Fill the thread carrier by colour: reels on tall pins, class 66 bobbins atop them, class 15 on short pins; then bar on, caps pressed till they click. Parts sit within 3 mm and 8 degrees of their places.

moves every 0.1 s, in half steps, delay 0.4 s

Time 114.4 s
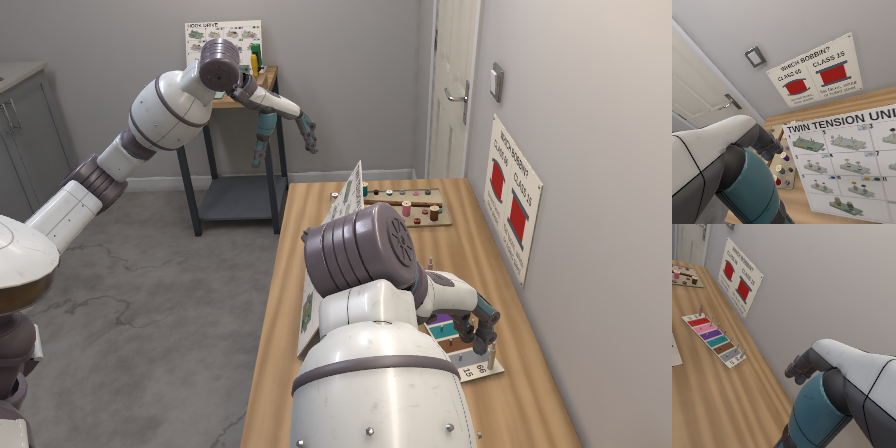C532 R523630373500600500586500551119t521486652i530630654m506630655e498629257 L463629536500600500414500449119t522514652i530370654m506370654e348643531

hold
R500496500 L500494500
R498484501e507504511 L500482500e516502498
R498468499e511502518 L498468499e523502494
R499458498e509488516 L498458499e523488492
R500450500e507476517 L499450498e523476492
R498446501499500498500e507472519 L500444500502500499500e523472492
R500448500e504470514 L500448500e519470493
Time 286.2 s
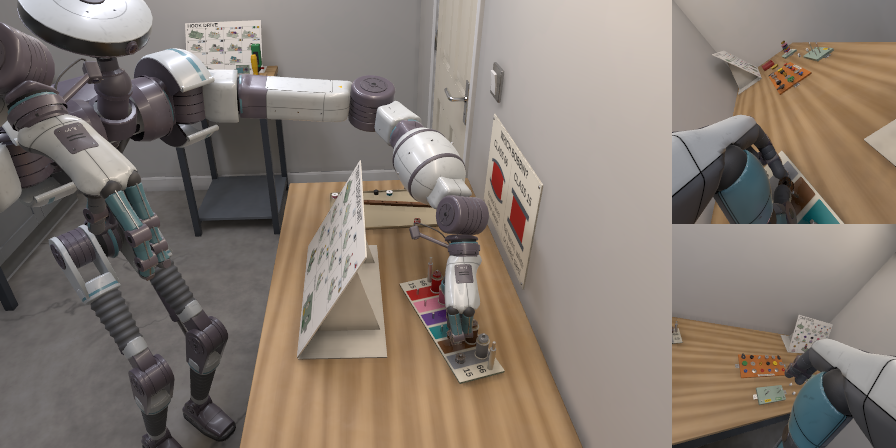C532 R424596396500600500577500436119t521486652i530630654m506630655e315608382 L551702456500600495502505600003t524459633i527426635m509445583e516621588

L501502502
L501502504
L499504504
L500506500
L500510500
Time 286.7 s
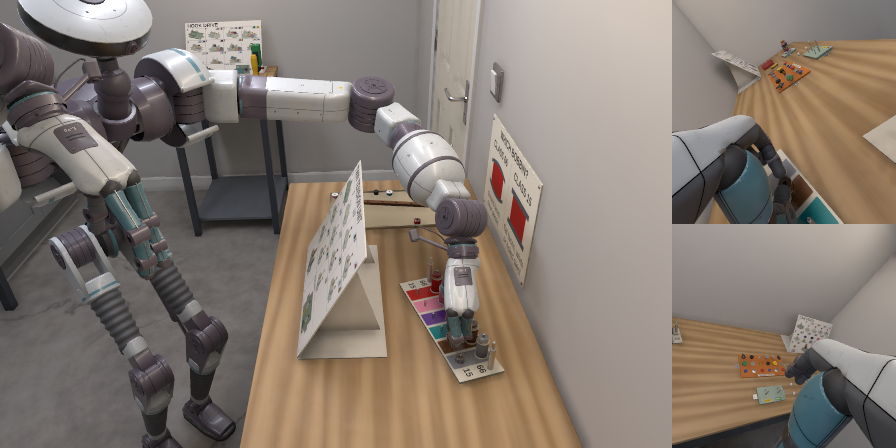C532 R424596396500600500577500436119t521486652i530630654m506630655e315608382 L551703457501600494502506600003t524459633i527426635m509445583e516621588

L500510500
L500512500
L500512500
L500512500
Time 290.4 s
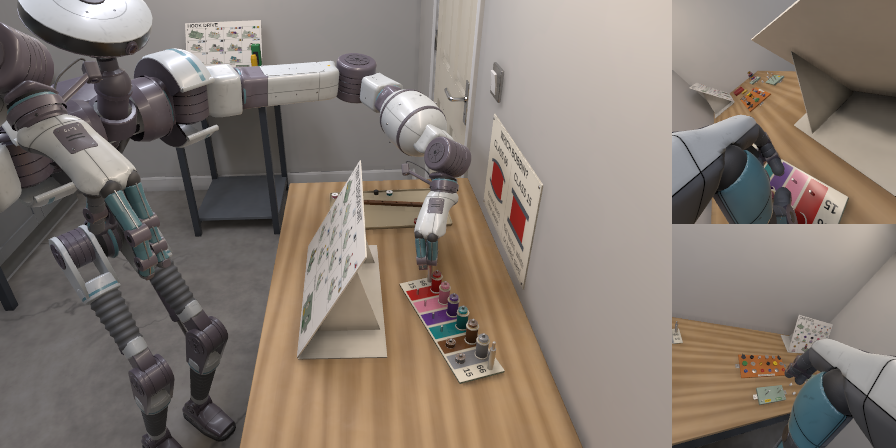C532 R424596396501600500577500436119t521486652i530630654m506630655e315608382 L542688508500600494532506594008t524462633i526422636m508446593e504615635

L490504598502516501500e465492553
L490506600501516502500e466492549
L490506600501514502500
L490506600502514501500
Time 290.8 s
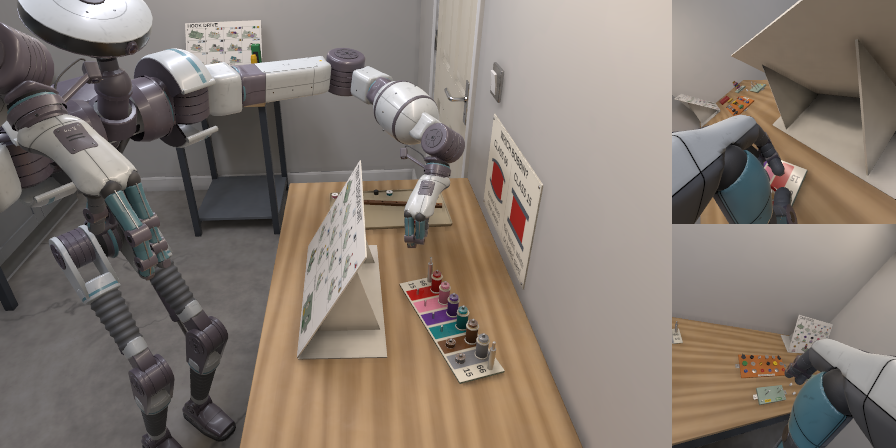C532 R424596396500600500577500436119t521486652i530630654m506630655e315608382 L540688529499600494543506590008t524462633i526422636m508446593e496614649

L490508600502514501500
L492508600502514501500
L492510600502514501500
L492510600501514502500
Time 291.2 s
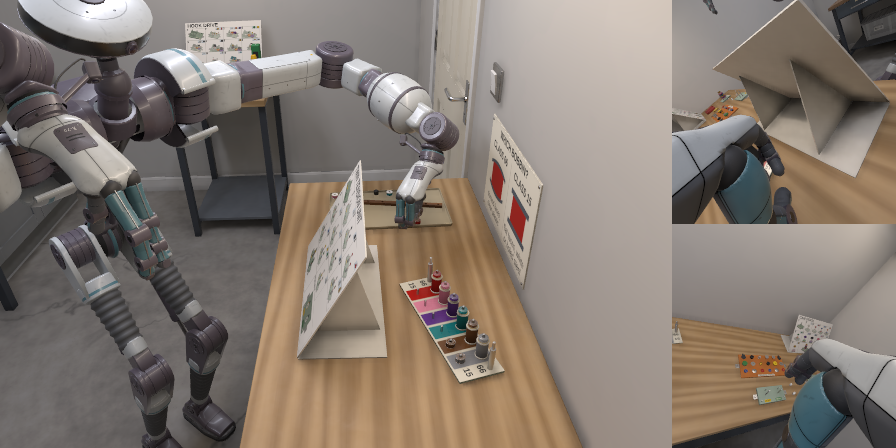C532 R424596396501600500577500436119t521486652i530630654m506630655e315608382 L538689551498600494553506585008t524462633i526422636m508446593e488612661

L492512600501514502500
L492512600502514501500
L493514602502514501500
L493516602502514501500
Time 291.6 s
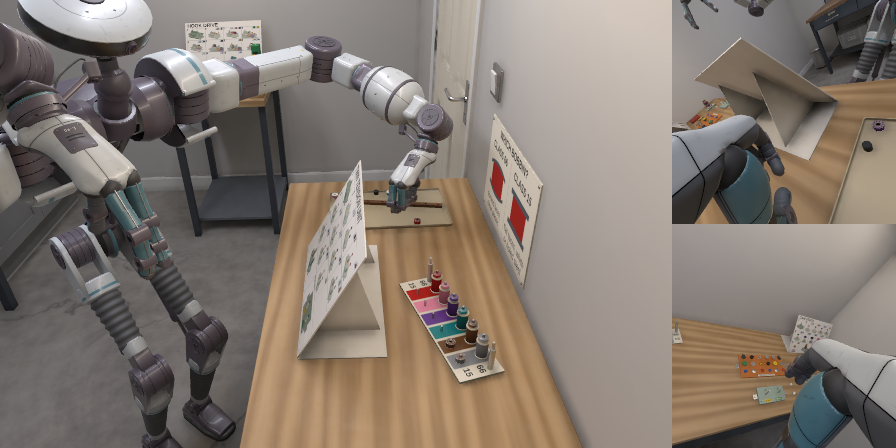C532 R424596396501600500577500436119t521486652i530630654m506630655e315608382 L536690570498600495560505580008t524462633i526422636m508446593e481610668

L494518601502512501500
L494520599502512501500e475498521
L495524597502512501500e478502518
L496528592502512499500
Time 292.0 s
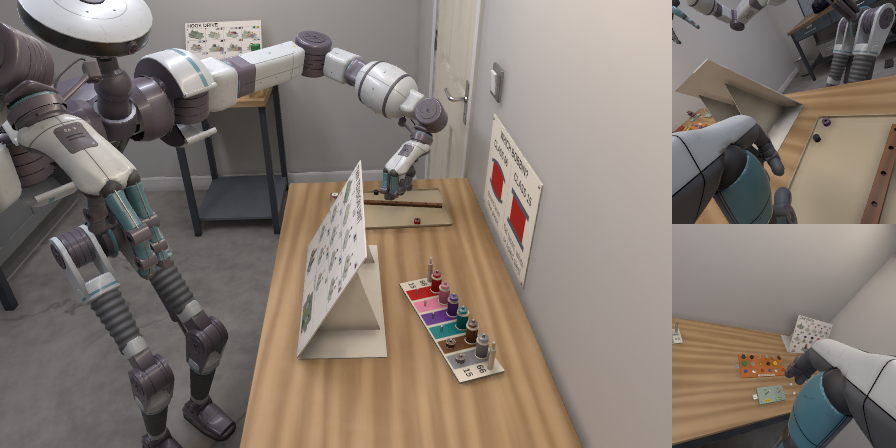C532 R424596396501600500577500436119t521486652i530630654m506630655e315608382 L534693594497600495569506572008t524462633i526422636m508446593e472608676

L496534578502510499500
L495540559502506501500
L499538534
L502532514502502499500
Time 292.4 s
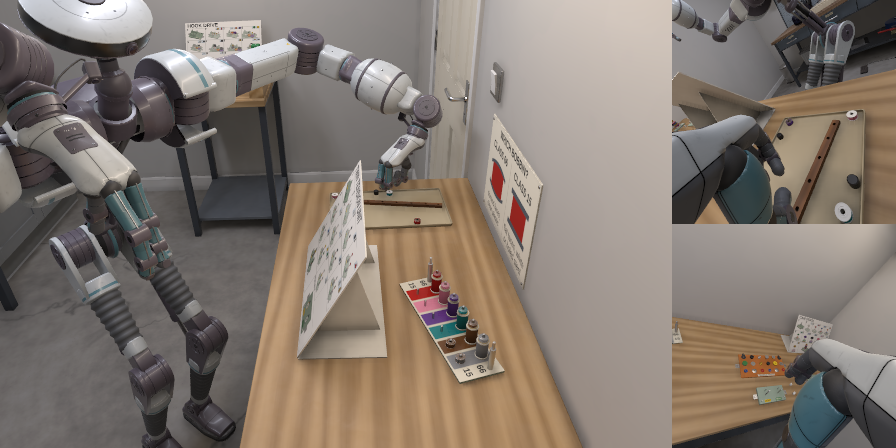C532 R424596396500600500577500436119t521486652i530630654m506630655e315608382 L533697613496600495574506567008t524462633i526422636m508446593e467607680

L501524502
L500518500
L500514500
L500510500
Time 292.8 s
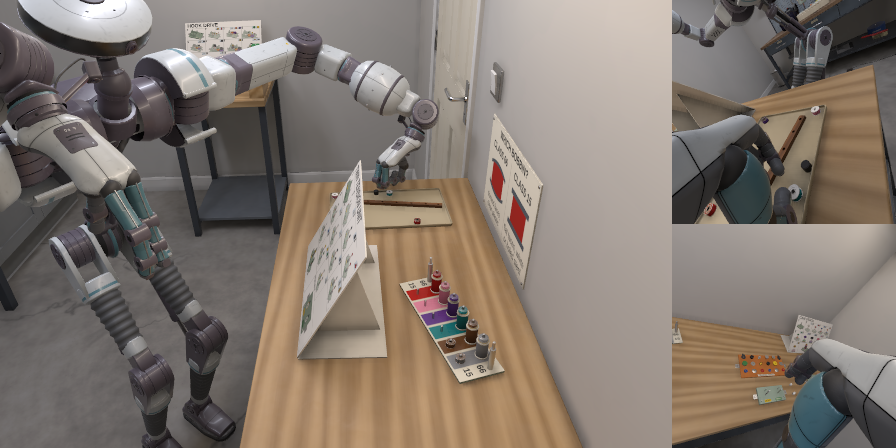C532 R424596396500600500577500436119t521486652i530630654m506630655e315608382 L533705626496600496577506563008t524462633i526422636m508446593e467607680

L500506500
hold
hold
Lt500499500i500501500
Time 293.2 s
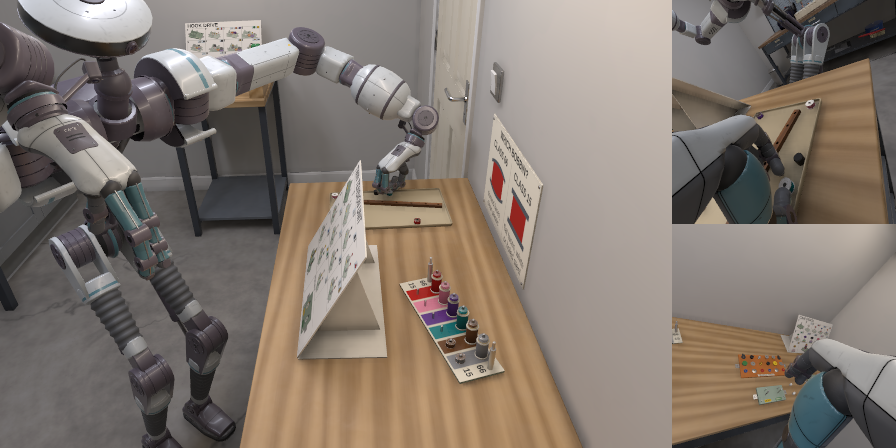C532 R424596396500600500577500436119t521486652i530630654m506630655e315608382 L533709626496600496578506563008t524462633i526422636m508446593e468607679

Lt501496500i501505500
L499500498t501495500
Lt500496500i500505500
Lt500501500i500501499
Lt500499499i500503498m500500497
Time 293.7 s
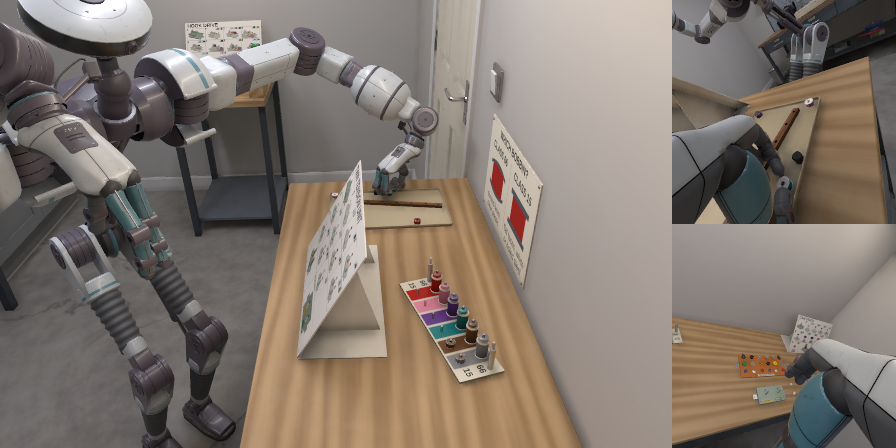C532 R424596396500600500577500436119t521486652i530630654m506630655e315608382 L533710626496600496578505563008t524462633i526422636m508446593e468607679

Lm500501496
L502488499t500498499
L501472496m500500496
L499460473500496500500m500500496
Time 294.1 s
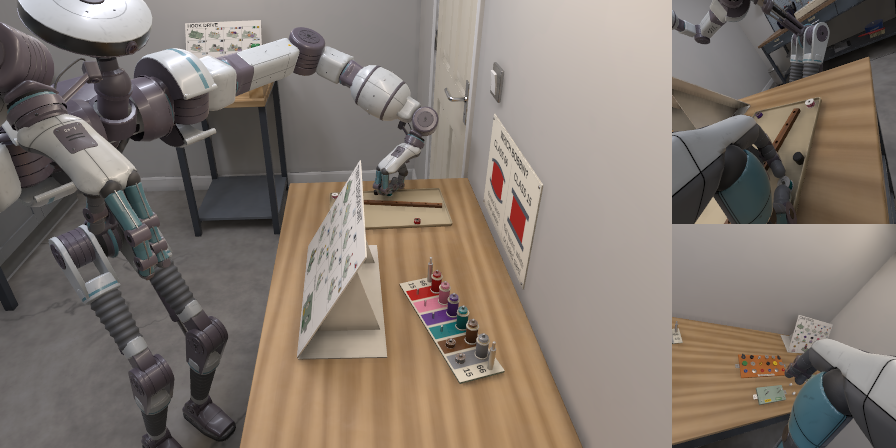C532 R424596396500600500577500436119t521486652i530630654m506630655e315608382 L533709626496600496578505562003t524460633i527426635m508446592e468607679

L498456447500492500500m500500496
L502462423500488500500m500500497
L503472412498486501500
L503478406498486501500t501497499m500499498
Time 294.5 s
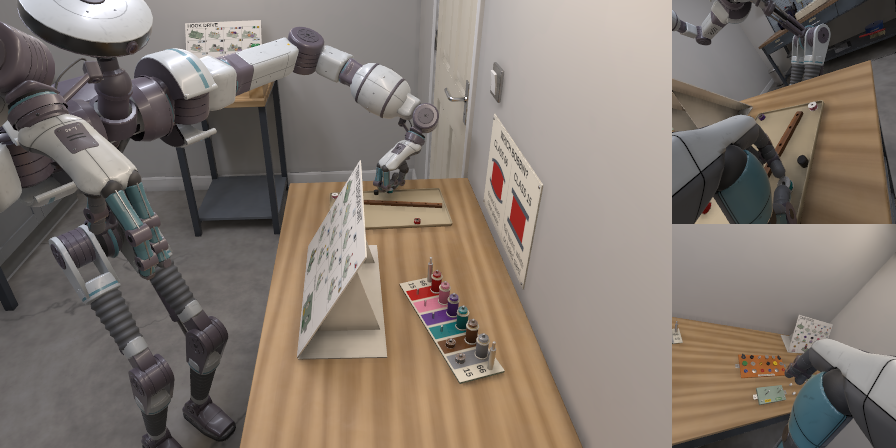C532 R424596396500600500577500436119t521486652i530630654m506630655e315608382 L533706625496600496578505563003t524459633i527426635m508446588e467607680

L505482403498486501500
L505486403498484501500
L505488405498484501500
L505488403498484501500
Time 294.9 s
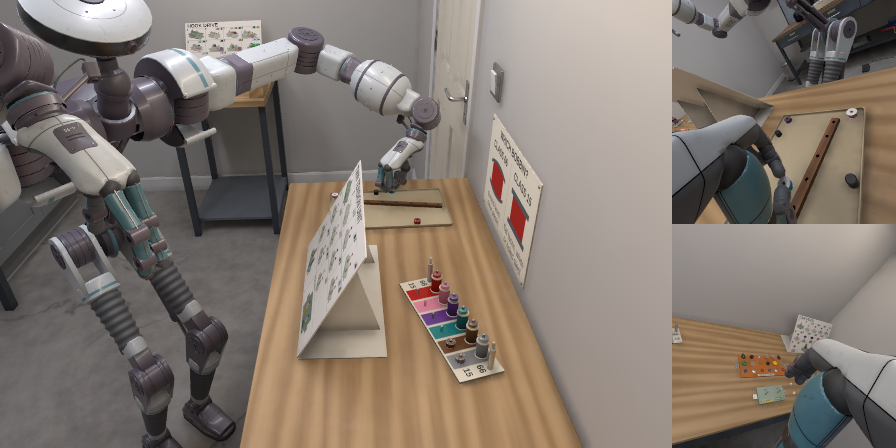C532 R424596396500600500577500436119t521486652i530630654m506630655e315608382 L533697605497600496571505571003t524459633i527426635m508446584e469607678

L505490403498484501500
L507490405499484498500
L509492404499486498500
L507492403498486501500
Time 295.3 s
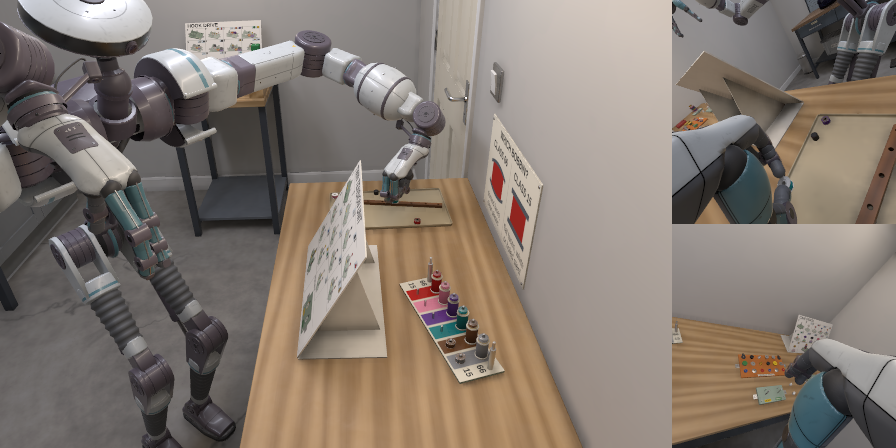C532 R424596396500600500577500436119t521486652i530630654m506630655e315608382 L534694584496600496562506578003t524459633i527426635m508445583e476609673

L509494402498484499500
L509494404498484499500e536504463
L509494404498484499500
L510492402498484499500
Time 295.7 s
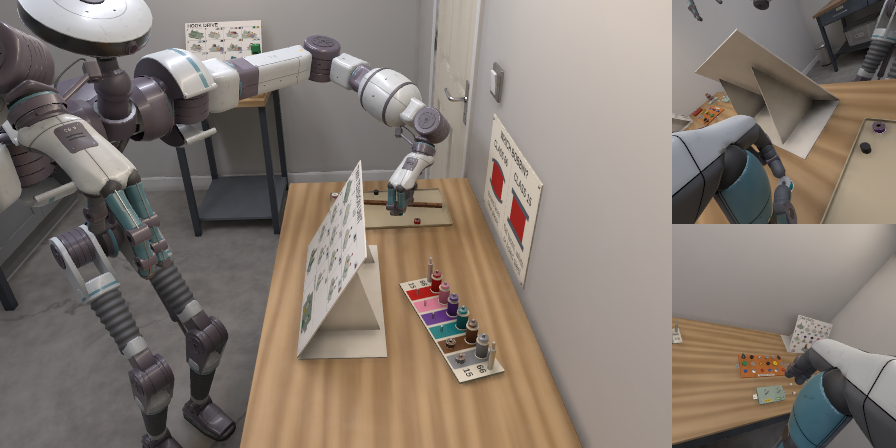C532 R424596396500600500577500436119t521486652i530630654m506630655e315608382 L535692565497600496554505584003t524459633i527426635m508445583e481611668

L509498404498484501500
L513498403499484498500
L513496403499484498500
L513496403498484499500
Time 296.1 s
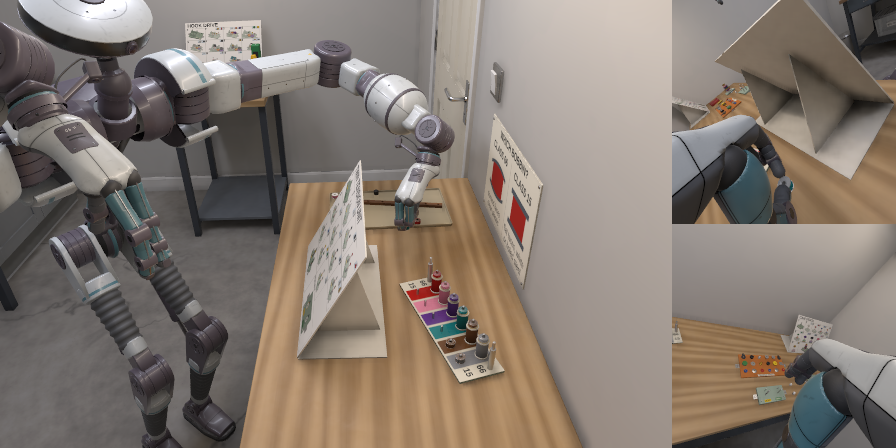C532 R424596396500600500577500436119t521486652i530630654m506630655e315608382 L537691544497600495543505590003t524459633i527426635m508445583e489612659

L513500405498484499500e536500441
L513502405499486498500
L515500405499486498500
L515504405499484498500
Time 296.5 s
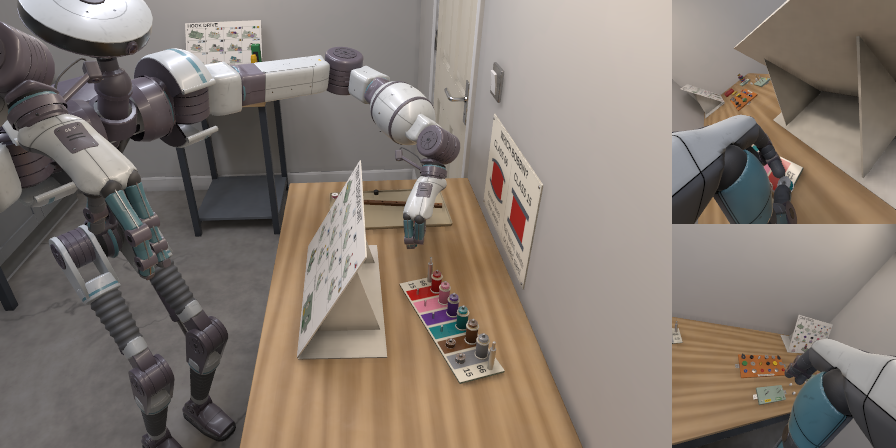C532 R424596396500600500577500436119t521486652i530630654m506630655e315608382 L539690523498600495532505594003t524459633i527426635m508445583e498615646

L515506405499484498500
L517510404498484499500e527500424
L517512404498484499500
L517520410499484498500
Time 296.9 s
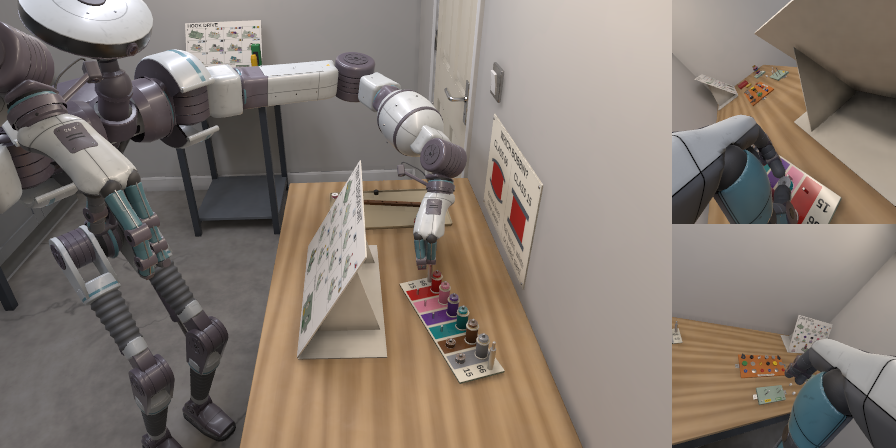C532 R424596396500600500577500436119t521486652i530630654m506630655e316608382 L542690502498600495522505598003t524459633i527426635m508445583e506615632

L517530417499486496500
L515538434499488496500
L511544456499492498500e507512457
L507540479e503510474
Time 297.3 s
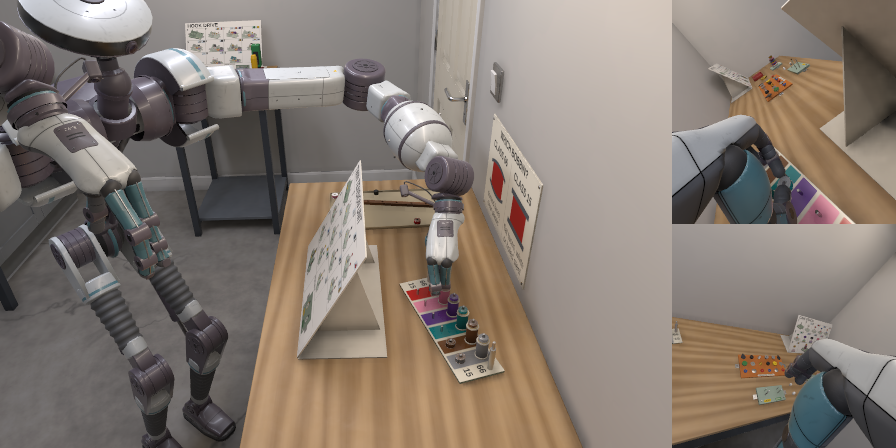C532 R424596396500600500577500436119t521486652i530630654m506630655e315608382 L546692479498600495508506599003t524459633i527426635m508445583e513616611

L503530495
L500516500
hold
L502500499
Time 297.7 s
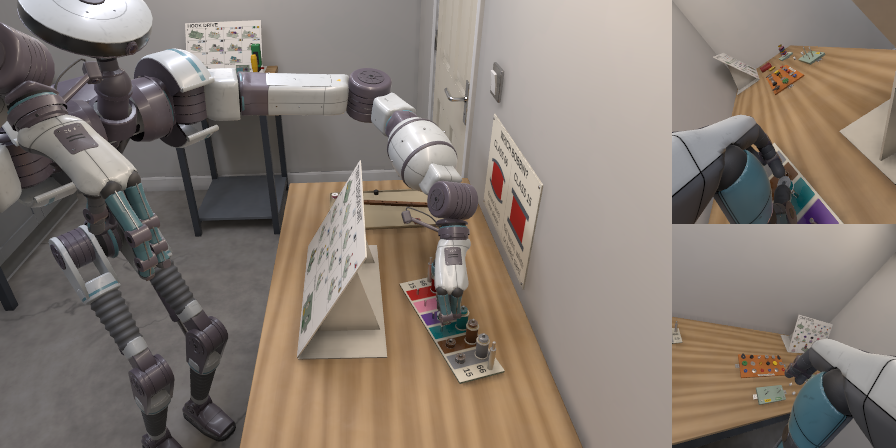C532 R424596396500600500577500436119t521486652i530630654m506630655e315608382 L548701468499600494502506600003t524459633i527426635m508445583e515619600

hold
hold
hold
hold
L501502502
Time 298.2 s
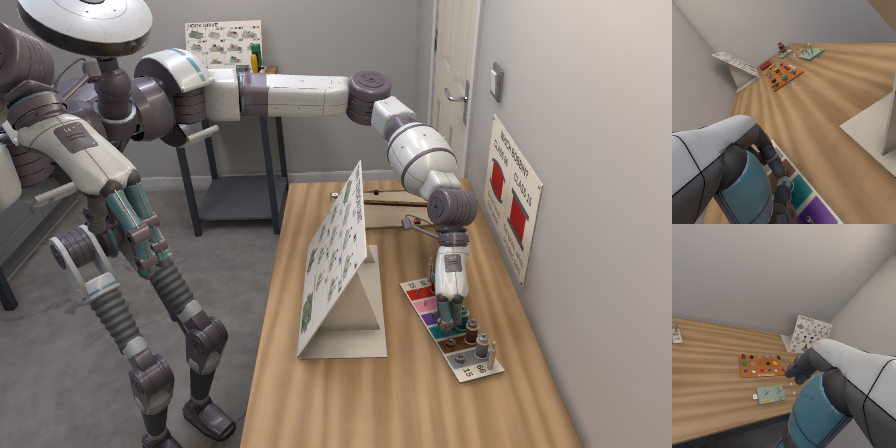C532 R424596396500600500577500436119t521486652i530630654m506630655e315608382 L548703468500600494502506600003t524459633i527426635m508445583e515620600

L501504502
L501506502
L500508500
L500512500
L498512501
L498512501
L500512500
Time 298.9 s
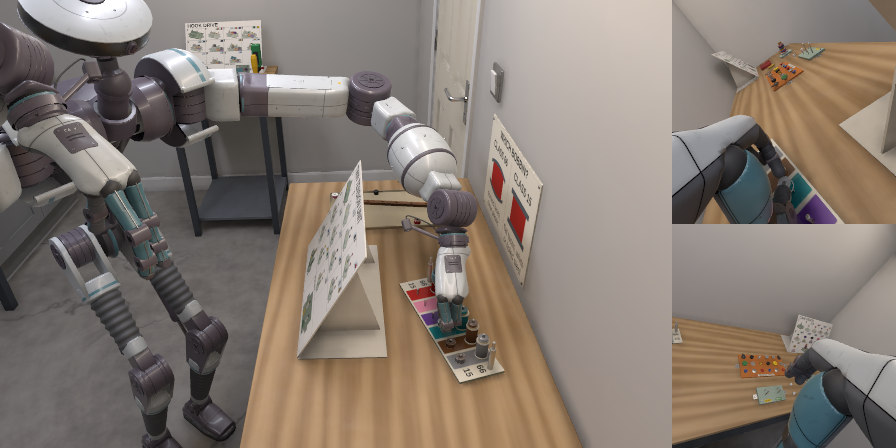C532 R424596396500600500577500436119t521486652i530630654m506630655e315608382 L548704468500600494502506600003t524459633i527426635m508445583e515621600

L500512500
L500510500
hold
hold
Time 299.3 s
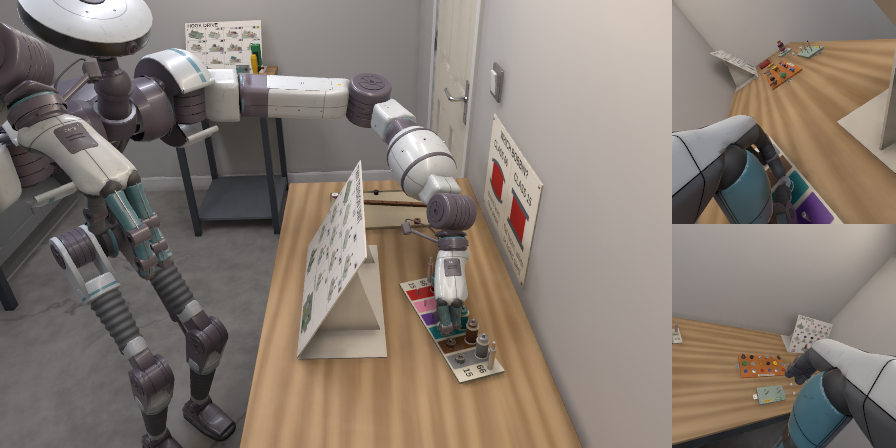C532 R424596396500600500577500436119t521486652i530630654m506630655e315608382 L548706468500600494502506600003t524459633i527426635m508445583e515622599

Lt499497499i500502500
Lt500499499i500501500
Lt500501500i500500499
Li500499499
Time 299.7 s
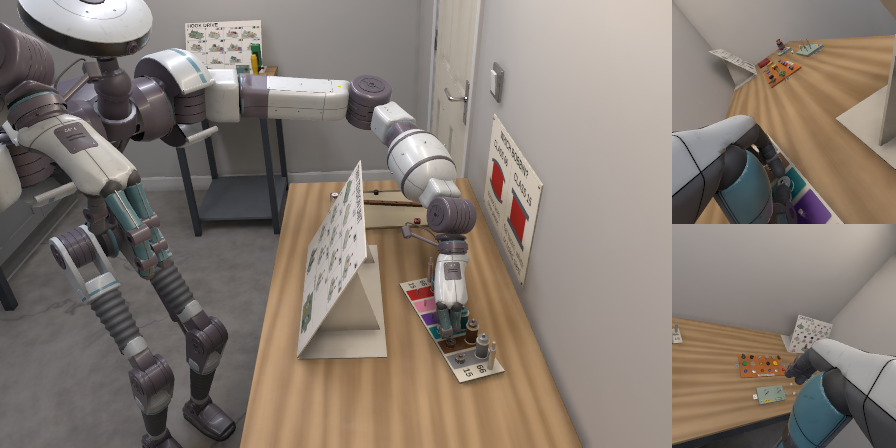C532 R424596396500600500577500436119t521486652i530630654m506630655e315608382 L548708468500600494503506600003t524459633i527426635m508445583e514623599

hold
Lt500502500i500498500
Li499497500m500500504
Li500497501m500500507
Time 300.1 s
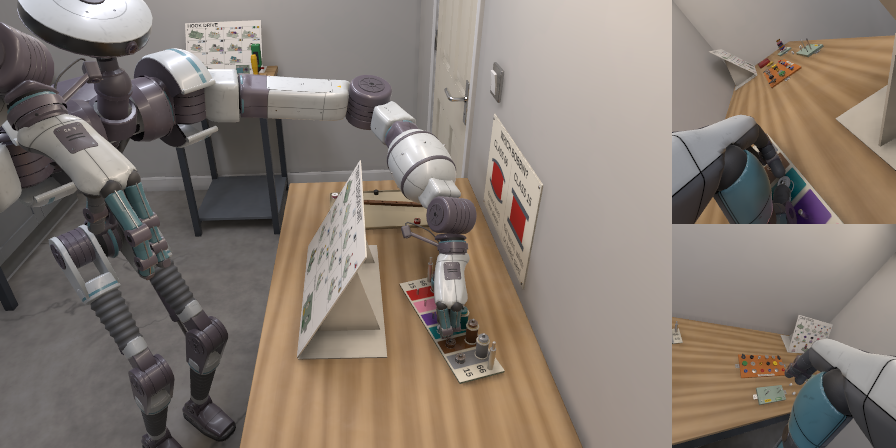C532 R424596396500600500577500436119t521486652i530630654m506630655e315608382 L548708468500600494502506600003t524459633i527426635m508445583e514623599

Lm500500507
L500490500m500500506
L500474500
L504452507e501472512
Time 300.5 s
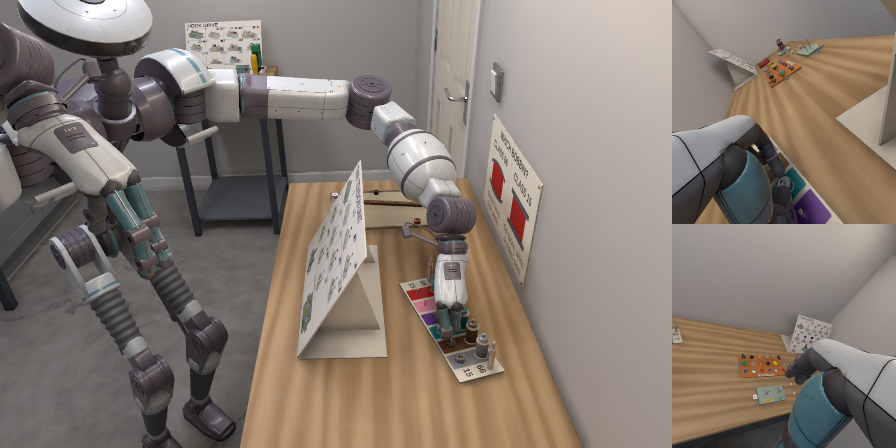C532 R424596396500600500577500436119t521486652i530630654m506630655e315608382 L548708468500600494502506600006t524461633i526423635m508445585e514623599

L507430519m500500501
L514422536
L520428557
L525440576e485474568
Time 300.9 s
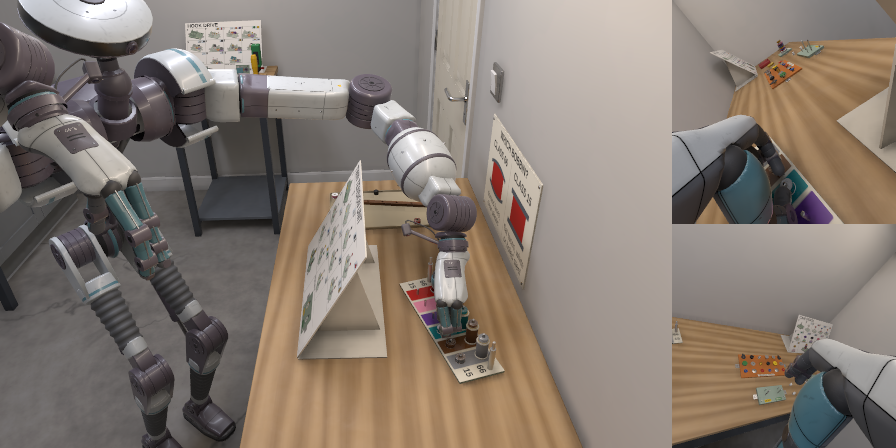C532 R424596396500600500577500436119t521486652i530630654m506630655e315608382 L548704468500600494502506600007t524461633i527422636m508446592e515620600

L526452588e482478571
L526464595e480488570
L523474598e476492571
L519484599e474494571
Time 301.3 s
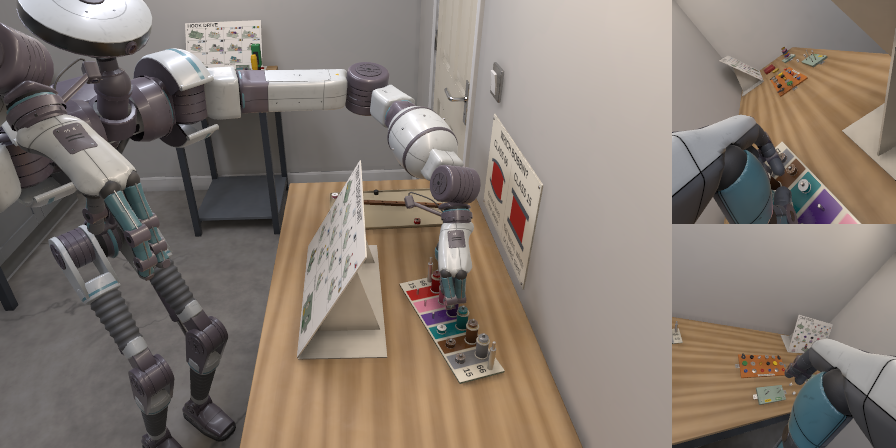C532 R424596396501600500577500436119t521486652i530630654m506630655e315608382 L552688478501600494502506600007t524461633i527422636m508446593e513614612

L515486600501504502500
L510492599501510502500
L508492597500514500500
L501500595502516499500
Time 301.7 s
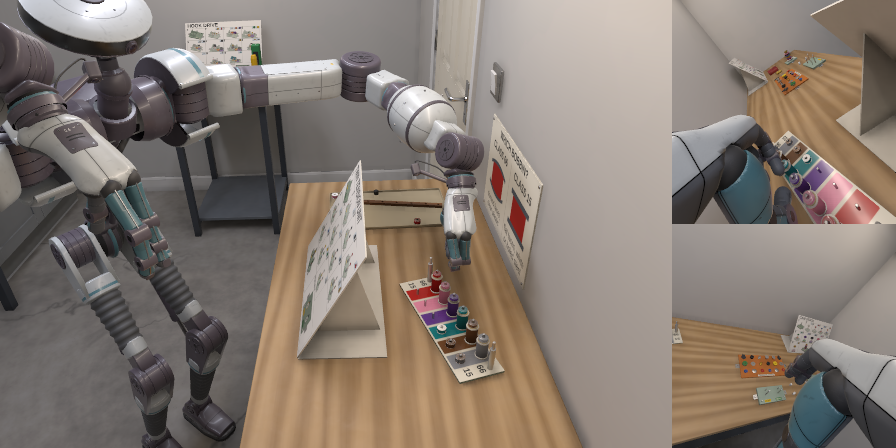C532 R424596396501600500577500436119t521486652i530630654m506630655e315608382 L557681499501600494502506600007t524461633i527422636m508446593e507611628

L496502592502518501500
L493504587501520502500e476494540
L488506586501522502500
L483506583502522501500
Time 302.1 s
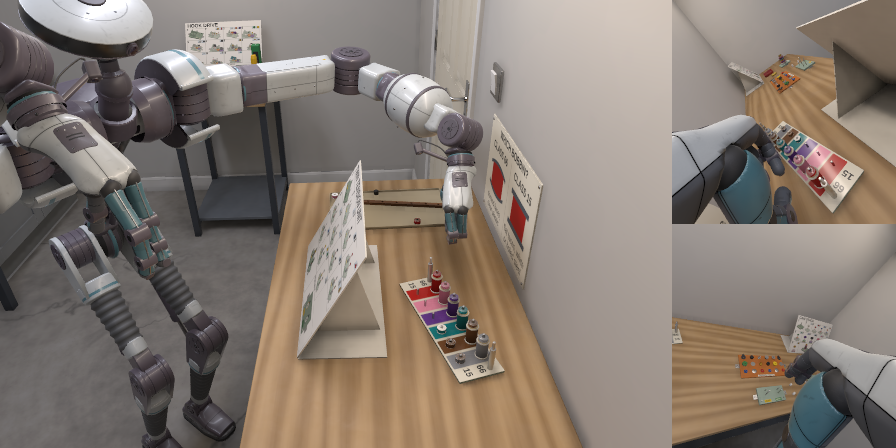C532 R424596396501600500577500436119t521486652i530630654m506630655e316608382 L559679520500600493510507599007t524461633i527422636m508446593e501612642

L477512581502524501500
L471512576502524501500
L467512575502522501500
L460512573501522502500
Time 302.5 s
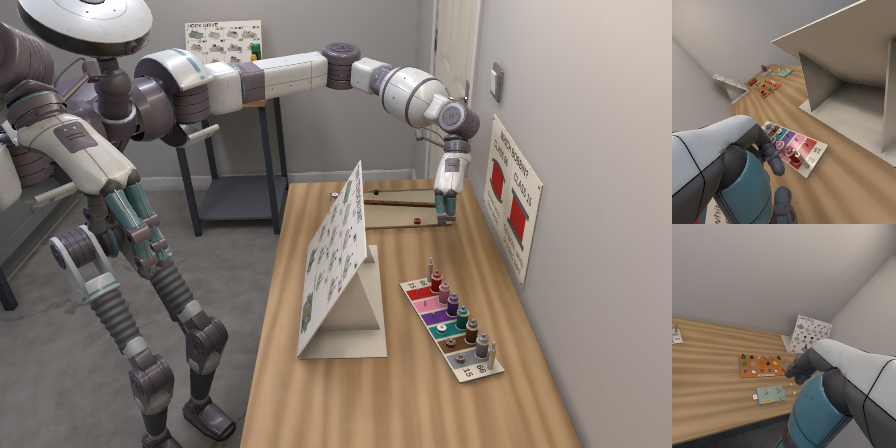C532 R424596396501600500577500436119t521486652i530630654m506630655e315608382 L558679537500600493523507597007t524461633i527422636m508446593e496611650

L450516574501520502500
L440518570502516501500
L431520567502512501500
L423520560501508502500
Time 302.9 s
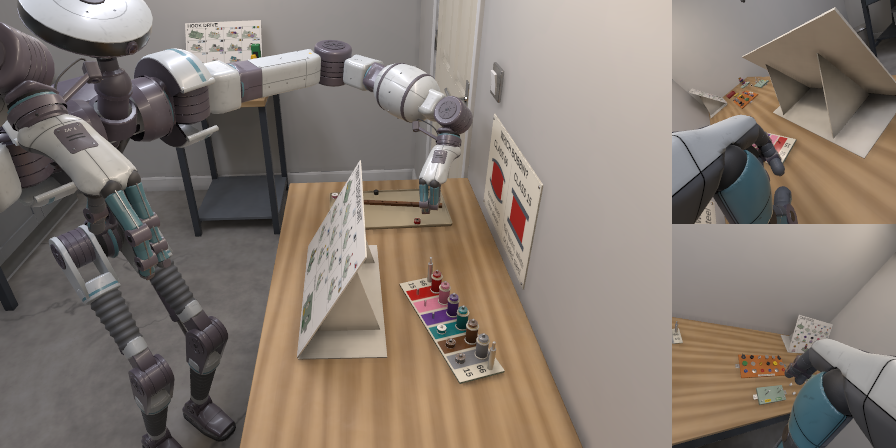C532 R424596396500600500577500436119t521486652i530630654m506630655e315608382 L551682557499600494541506591007t524461633i527422636m508446593e487611661

L415522554
L411522545e436490553
L407524538e435494549
L407526530
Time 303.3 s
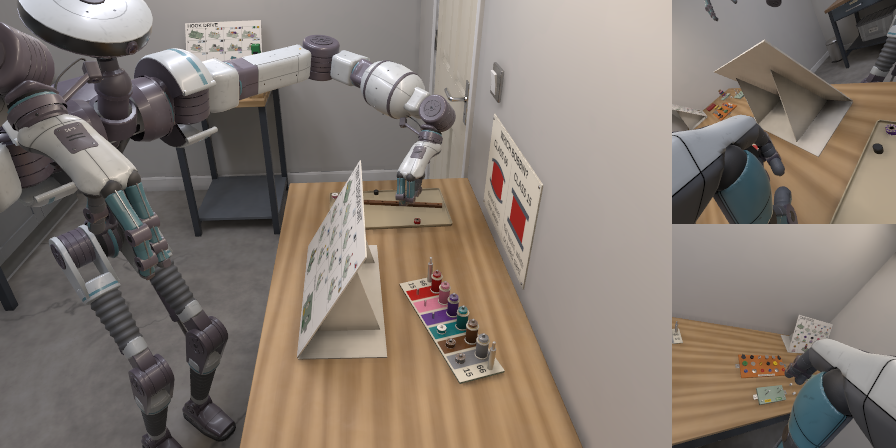C532 R424596396500600500577500436119t521486652i530630654m506630655e315608382 L537686572498600495551505586007t524461633i527422636m508446593e476609673

L404528522
L402532514
L408534506
L424540502
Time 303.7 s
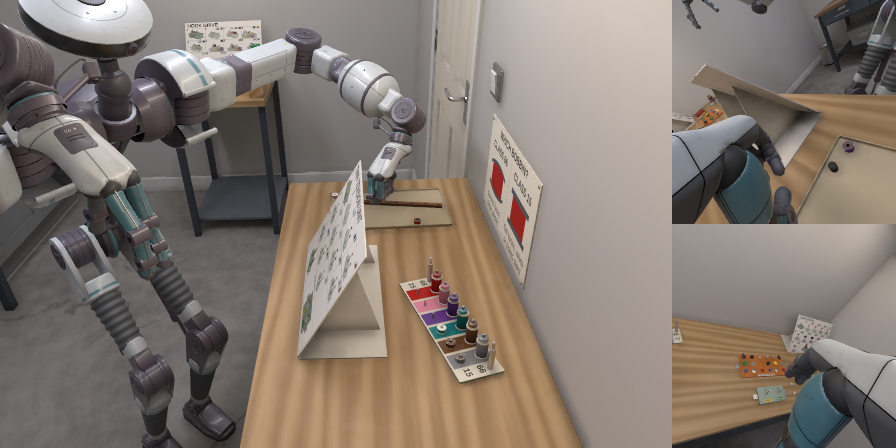C532 R424596396501600500577500436119t521486652i530630654m506630655e315608382 L517691581498600495551505586007t524461633i527422636m508446593e461606684

L444542501e484500509
L468540498
L489532499
L498526499
